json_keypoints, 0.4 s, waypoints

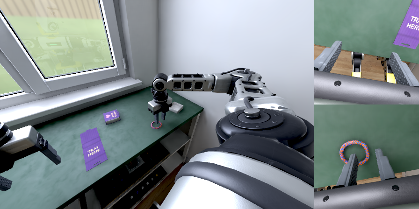R 357 -372 31, 0 0 -100, -18 -98 0, 33. L 423 67 114, 0 0 -100, -18 -98 0, 88. Base. Camera 99 -65 419, 54 -60 -59, -74 -67 0
{"right": {"points": [357.1, -371.4, 151.2, 361.3, -345.4, 31.2, 351.8, -397.6, 31.3]}, "left": {"points": [423.0, 67.5, 234.3, 413.1, 14.2, 114.4, 432.2, 120.5, 114.2]}, "base": [0.0, 0.0, 0.000]}

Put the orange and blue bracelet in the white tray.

{"right": {"points": [357.8, -371.1, 130.3, 362.6, -345.2, 10.3, 353.0, -397.4, 10.4]}, "left": {"points": [415.6, -35.9, 228.5, 405.8, -89.6, 108.7, 425.0, 16.7, 108.2]}, "base": [-0.1, 0.0, 0.000]}
